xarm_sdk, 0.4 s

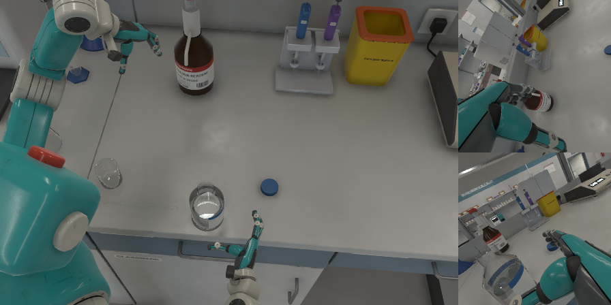R 340 -81 998, 4 100 -8, 100 -4 2, 63, tips 10 -24 70, 14 86 71, 3 87 72, -8 87 69, -20 82 56. L 362 203 1212, 0 0 -100, -100 0 0, 63, tips 10 8 81, 14 -69 82, 3 -70 83, -8 -70 80, -19 -69 68. Camera 122 -313 1720, 38 42 -83, 76 -65 2
right.set_servo_cartesian([339.6, -81.0, 997.8, 164.0, -85.0, 103.6])
right.set_gripper_position(850)
right.move_thumb(9.6, -24.1, 70.0)
right.move_index(13.8, 86.3, 70.7)
right.move_middle(2.5, 86.9, 71.9)
right.move_ring(-8.3, 87.2, 69.0)
right.move_little(-20.1, 82.0, 55.7)
left.set_servo_cartesian([361.8, 203.2, 1212.0, 179.9, 0.0, -90.0])
left.set_gripper_position(850)
left.move_thumb(9.9, 7.6, 81.3)
left.move_index(13.9, -69.4, 82.1)
left.move_middle(2.7, -69.7, 82.7)
left.move_ring(-8.3, -70.3, 80.2)
left.move_little(-18.6, -68.6, 67.6)

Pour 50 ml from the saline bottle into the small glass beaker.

right.set_servo_cartesian([346.6, -22.0, 967.5, 165.0, -84.6, 110.8])
right.move_thumb(9.6, -20.4, 73.4)
right.move_index(13.8, 79.7, 76.8)
right.move_middle(2.5, 79.8, 77.0)
right.move_ring(-8.3, 80.6, 74.1)
right.move_little(-19.1, 78.0, 60.7)
left.set_servo_cartesian([362.6, 203.9, 1211.7, 180.0, 0.0, -90.0])
